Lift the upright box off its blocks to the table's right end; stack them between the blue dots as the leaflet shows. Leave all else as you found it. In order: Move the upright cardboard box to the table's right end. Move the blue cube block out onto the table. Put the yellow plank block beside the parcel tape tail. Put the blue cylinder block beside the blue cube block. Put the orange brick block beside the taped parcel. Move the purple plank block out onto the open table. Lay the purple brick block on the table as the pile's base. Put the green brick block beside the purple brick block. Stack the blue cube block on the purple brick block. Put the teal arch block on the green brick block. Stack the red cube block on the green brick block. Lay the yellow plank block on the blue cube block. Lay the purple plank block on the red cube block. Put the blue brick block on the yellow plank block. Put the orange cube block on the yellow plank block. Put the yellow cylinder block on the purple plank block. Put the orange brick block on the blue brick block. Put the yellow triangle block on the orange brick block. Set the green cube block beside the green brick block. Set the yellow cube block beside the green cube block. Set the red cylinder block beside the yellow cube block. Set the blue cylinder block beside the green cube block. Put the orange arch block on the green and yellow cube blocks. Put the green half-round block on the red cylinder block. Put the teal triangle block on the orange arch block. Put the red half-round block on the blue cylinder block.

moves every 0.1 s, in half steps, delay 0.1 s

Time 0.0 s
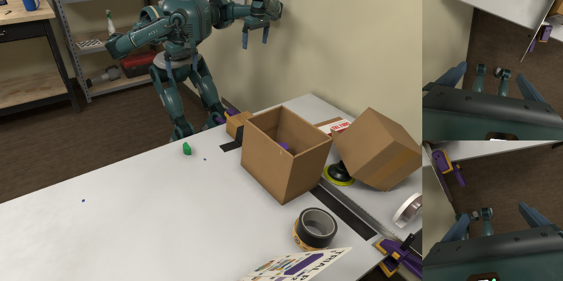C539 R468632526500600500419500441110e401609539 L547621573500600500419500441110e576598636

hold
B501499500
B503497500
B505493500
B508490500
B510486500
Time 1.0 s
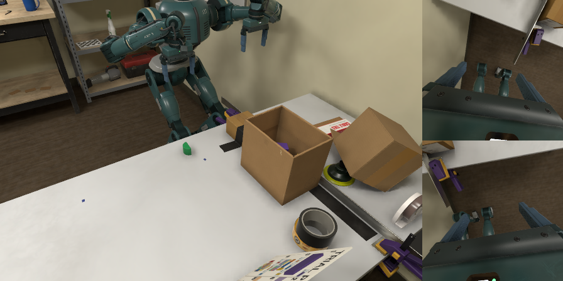C539 R465632514500600500419500441110e398609526 L544621562500600500419500441110e572598623

B522471500
B524469500
B526467500
B527465500
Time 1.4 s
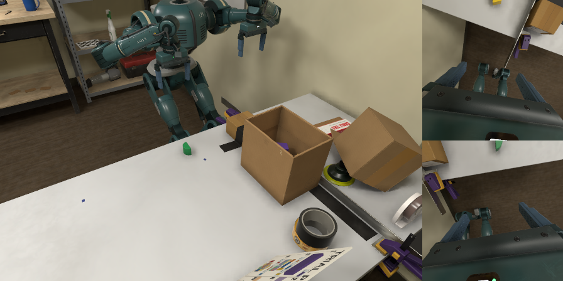C539 R461632502500600500419500441110e394609515 L540621550500600500419500441110e569598612

B528463500
B530462500
B531461500
B531460500
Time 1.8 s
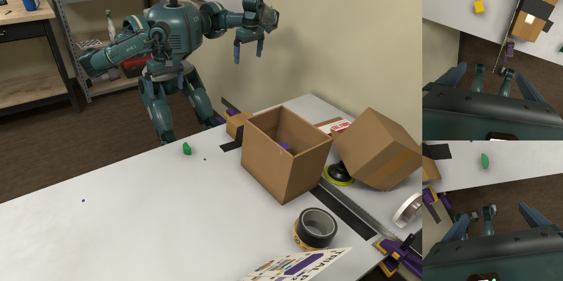C539 R456632483500600500419500441110e389609496 L535621531500600500419500441110e564598593

B531460500
B532459500
B532459500
B531459500
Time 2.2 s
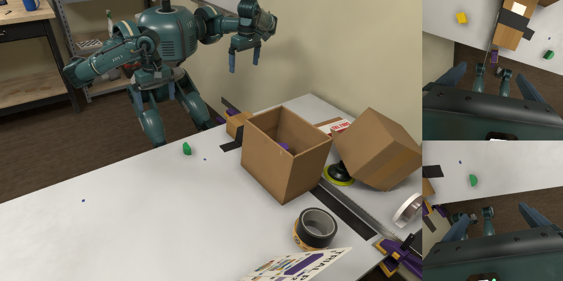C539 R449632460500600500419500441110e382609471 L528621508500600500419500441110e556598567

B530461500
B530461500
B529463500
B528464500
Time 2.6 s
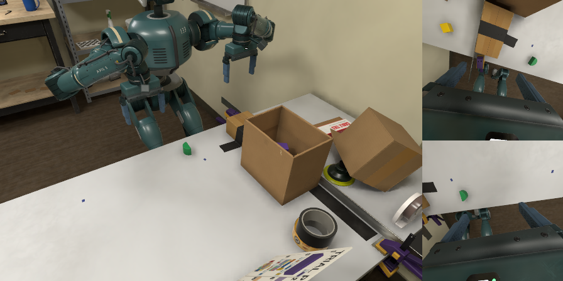C539 R443632440500600500419500441110e376609451 L522621488500600500419500441110e550598548

B527466500
B525468500
B524470500
B521472500
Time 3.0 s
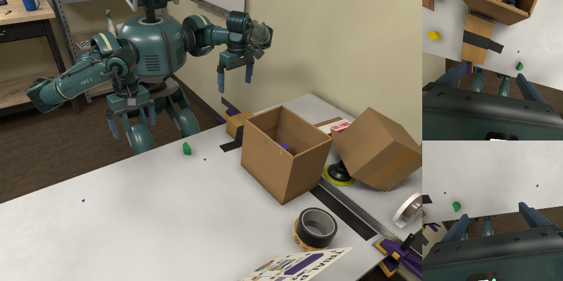C539 R438632423500600500419500441110e371609434 L517621471500600500419500441110e546598531

B519475500
B517478500
B515482500
B512485500
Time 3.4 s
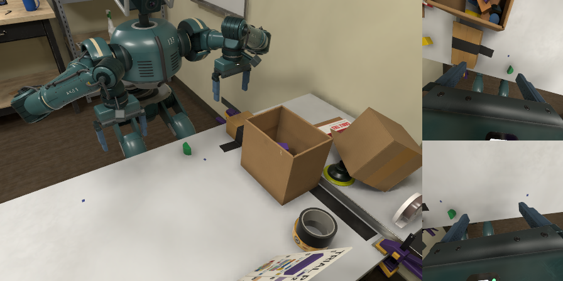C539 R435632410500600500419500441110e368609423 L514621458500600500419500441110e542598520

B509488500
B507491500
B504494500
B503497500
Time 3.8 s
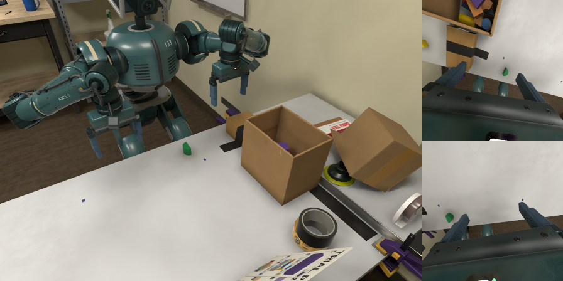C539 R433632405500600500419500441110e366609419 L512621453500600500419500441110e541598515

B510499497
B525499492
B542498486
B553497483
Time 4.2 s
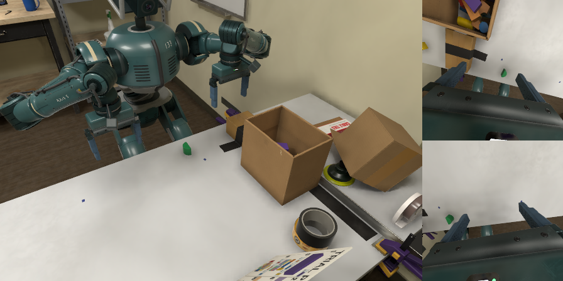C539 R434632401500600500419500442110e367609415 L513621449500600500419500442110e543598510

B556497481
B552497482
B543498485
B529499491
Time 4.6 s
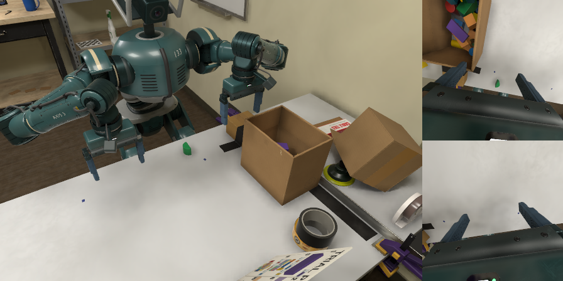C539 R439632380500600500415500447110e374609396 L521621422500600500416500446110e555598480

hold
hold
hold
hold
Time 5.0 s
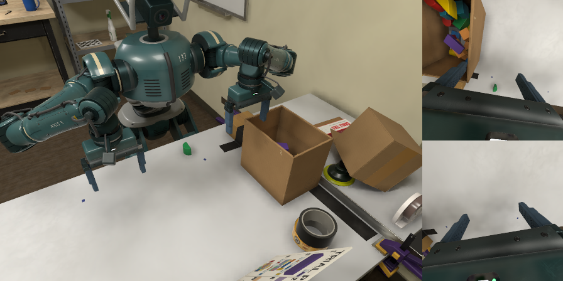C539 R440632376500600500415500448110e375609394 L523621418500600500415500447110e556598477

hold
hold
hold
E501510
E503534
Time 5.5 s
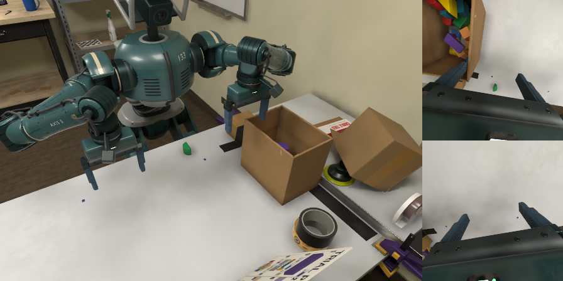C539 R440632376500600500415500448110e375609394 L523621418500600500415500447110e556598477

E505563
E507580
E506576
E504551
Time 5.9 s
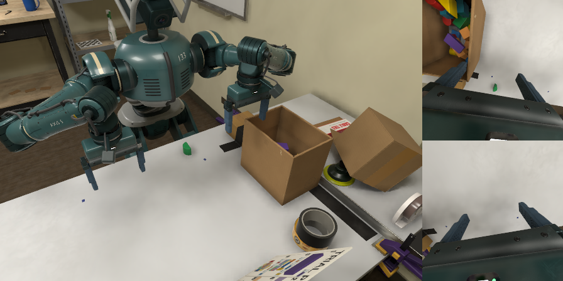C539 R440632376500600500415500448110e375609394 L523621417500600500415500447110e556598477

hold
hold
hold
hold
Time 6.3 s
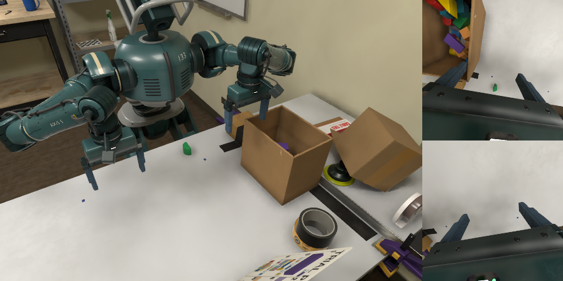C539 R440632376500600500415500448110e375609394 L523621418500600500415500447110e556598477

hold
hold
R523496513497500498460e507486497 L520500514498504499500e516486523
R548494529493500495460e517468497 L543500530494508498500e536474554
R577488546487500494460e531448494 L571498549492510497500e552468587
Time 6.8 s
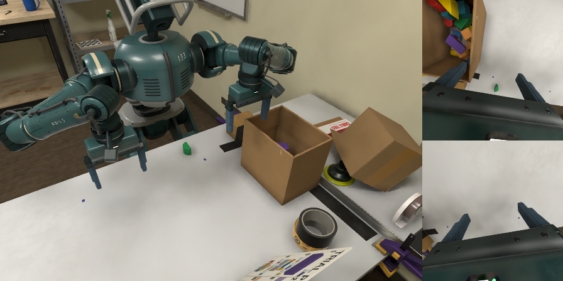C539 R445632378502600498415500448097e376606394 L527621420501600498414500450110e560595483

R595486556484500491460e546436493 L586500562491514496500e553466607
R606484561484498489462e565446491 L594500568489516495500e548466623
R609484563484498489500e581462493 L598500570488516496500e542486622
R611482565484500489500 L599498568488518496500e535510614
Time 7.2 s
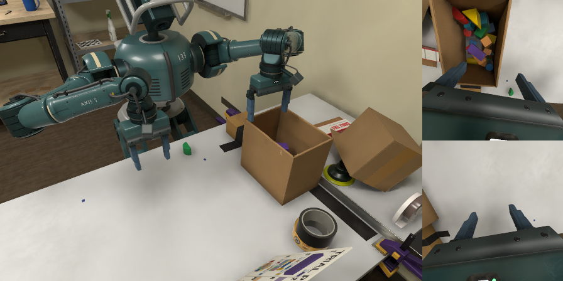C539 R463629389507599488415500447066e385597393 L543621432503600491409499458110e568590500

R611482565484500489500 L600500569489518495500e528526604
R609484563484500489500 L599500568489516495500e518528600
R608484562484500489500 L599498568489516495500
R607482564484498489500 L594498565489516495500
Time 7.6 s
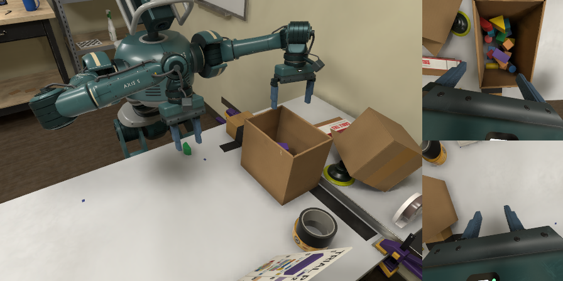C539 R489625404515595474415500448050e411589394 L567621448505598481404499471110e574595528

R610482566484498489500 L589498561491516496500
R609482563484500489500e604472543 L569500548492512497500
R609484563484500489500e602470553 L548500533495508497500
R609482563484498489500e598472563 L523500516
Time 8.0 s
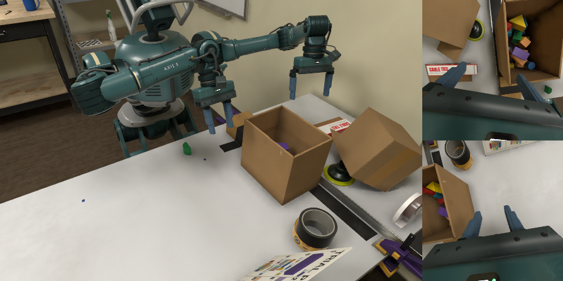C539 R509622416521591465415500447050e428585399 L581621457505597475402499479110e574599539

R606484561484498489500
R603498547485500490500
R597514533487500491500
R569530509492498494500
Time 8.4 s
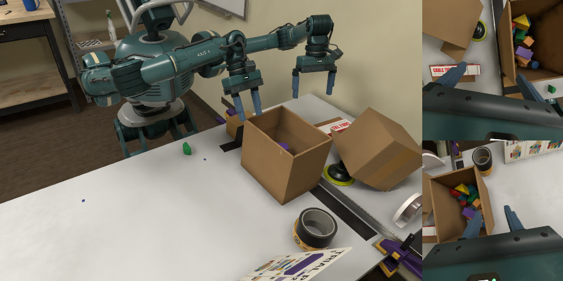C539 R533621428528584454415499447050e452582417 L583621459505597475402500480110e574600541

R536534491496498495500
R513524485499500497500
hold
hold
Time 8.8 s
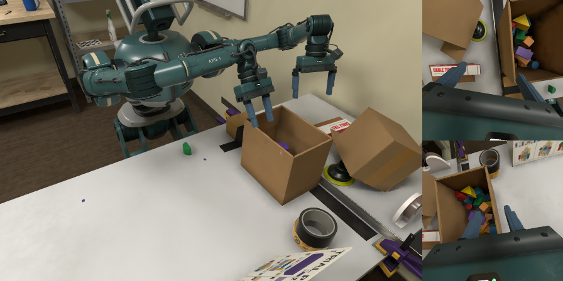C539 R538626426530583453415500447050e455585418 L583621459505597475402500480110e574600541

hold
R504518491500500500494
R509538480
R514548473e503524492
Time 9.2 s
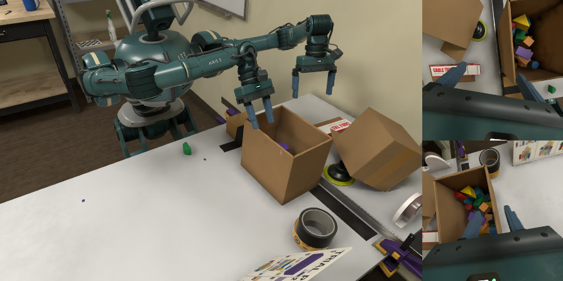C539 R539629425530583453415500447050e455587417 L583621459505597475402500480110e574600541

R514548473e500520493
R514546476
R514542476
R513538477
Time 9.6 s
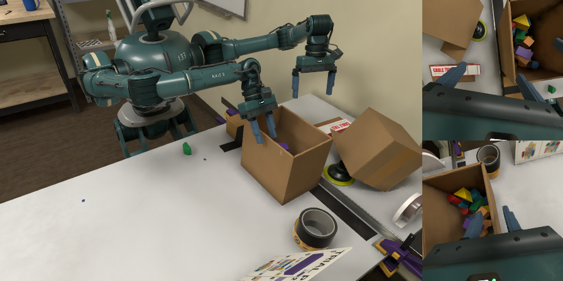C539 R541638420530583453415500447044e456590416 L583621459505597475402500480110e574600541

R513530482
R508518488
R502506497
hold
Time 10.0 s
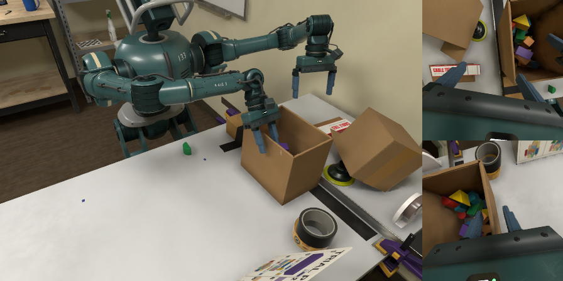C539 R543643417530583453415500447044e457595416 L583621459505597475402500480110e574600541

hold
R500500500501500498460
R500500500501500498460
R500500500500500500460
R500500500500500500466
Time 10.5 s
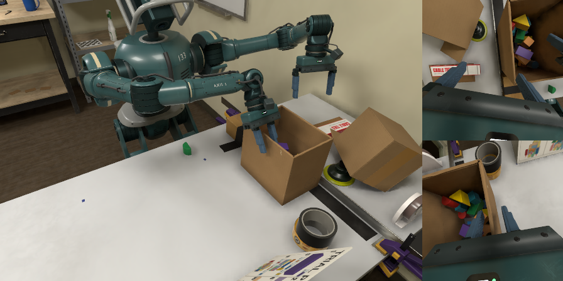C539 R543643417530583453415501447035e456595416 L583621459505597475402500480110e574600541

hold
hold
hold
hold
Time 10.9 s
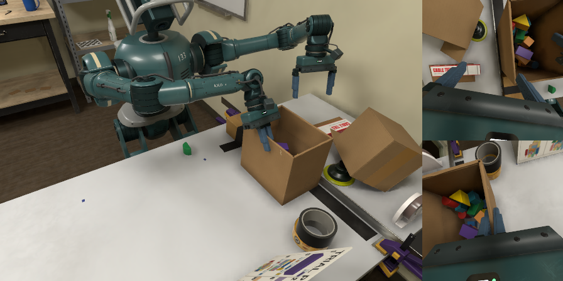C539 R543643417530583453415501447006e456595416 L583621459505597475402500480110e574600541

R497498501
R489494502500508500500
R479486502500516500500
R473480501500520500500
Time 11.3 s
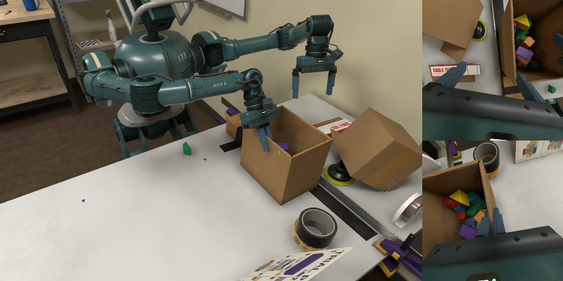C539 R541642417528583451413501451006e456594416 L583621459505597475402500480110e574600541

R470478501500522500500
R469476503500524500500
R467474506502526501500
R465470508503526499500e497476505
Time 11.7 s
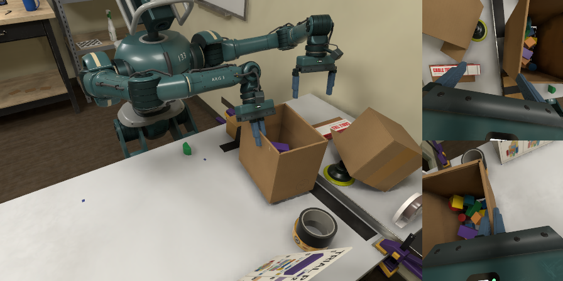C539 R535638418519583447406500467006e456591416 L583621459505597475402500480110e574600541

R467466506503526499500
R477454506502518501500
R488446504502510501500
R496438502
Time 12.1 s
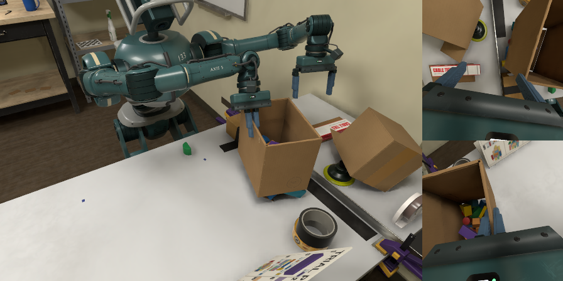C539 R530630419512583446402500479006e455587417 L583621459505597475402500480110e574600541

R500438500
R500438500
R500438500e494466515
R498436499e488452521
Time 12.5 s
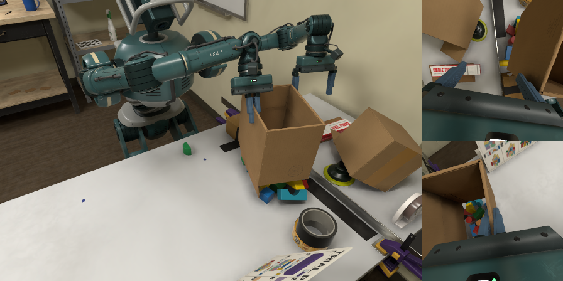C539 R530616419511584446402500480006e454580420 L583621459505597475402500480110e574600541

R493438495e483452517
R468442480498498499500e462460491
R439450462498494499500e435468460
R410470447499492497500e402466442
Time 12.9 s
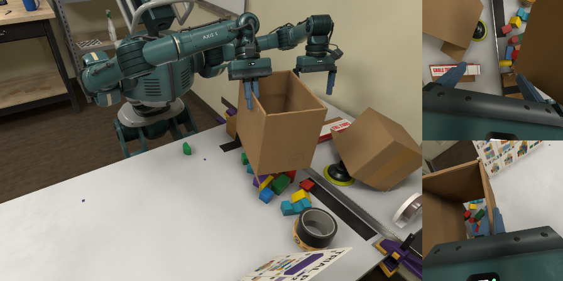C539 R525605416512583446402500479006e451573422 L583621459505597475402500480110e574600541

R392488438501492498500e381476432 L500498500
R383498434500492500500e375494431
R384500432502490501500e375510438
R384502432502490501500e373518448
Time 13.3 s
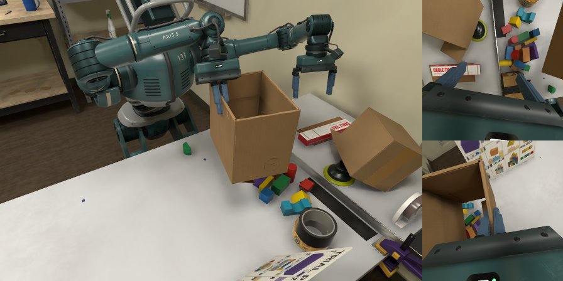C539 R503602403517583446404501472006e428568408 L583620459505597475402500480110e574600541

R384502432500490500500e372526460
R381500432500492500500e370532471
R381500432500492500500e370538483
R384500432500490500500e372542494
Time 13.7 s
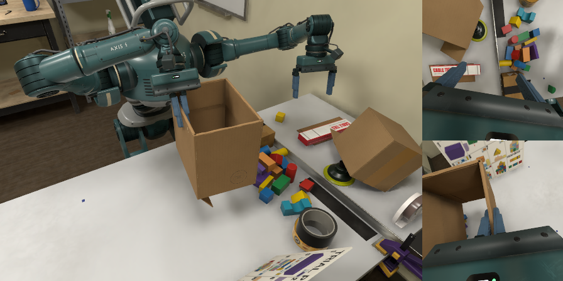C539 R479603389520583448406501465006e400573399 L583621459505597475402500480110e574600541

R384500432500490500500e377546505
R386500433500492500500
R384500432500492500500
R384500432500490500500
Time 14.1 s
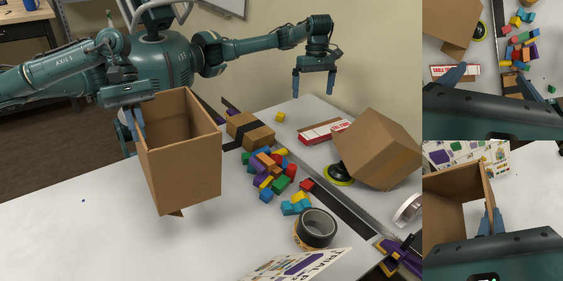C539 R455603375524583449409501458006e374583400 L583621459505597475402500480110e574600541

R383500434500490500500
R383500434500492500500
R386500433500492500500
R389500435500490500500
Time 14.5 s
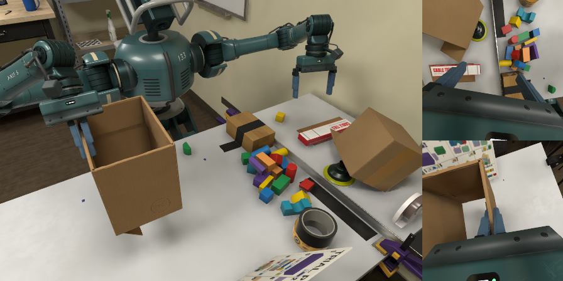C539 R431603361528583451412501452006e355594407 L583621459505597475402500480110e574600541

R394500439500492500500
R415498451500494500500
R441498466499496502500
R470498484
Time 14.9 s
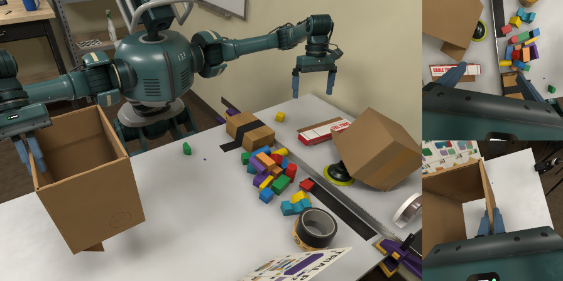C539 R410603349530583453416501447006e346601414 L583621459505597475402500480110e574600541

R491500496500500500500
hold
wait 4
R502498501
hold
